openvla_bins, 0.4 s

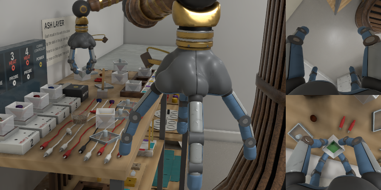R -290 -122 1675, -3 96 28, -57 21 -79, 54, tips 0 -37 178, 36 0 178, 0 37 178, -35 0 179. L 78 95 619, -3 96 27, 2 -27 96, 195, tips 0 110 179, 110 0 179, 0 -110 179, -110 0 179. Camera 399, 3 -96 -27

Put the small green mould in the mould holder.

134 108 124 128 126 128 51 128 128 128 128 128 128 128 129 129 127 129 128 128 128 128 128 128 128 255 128 128 128 128 128 128 128 128 128 128 128 128
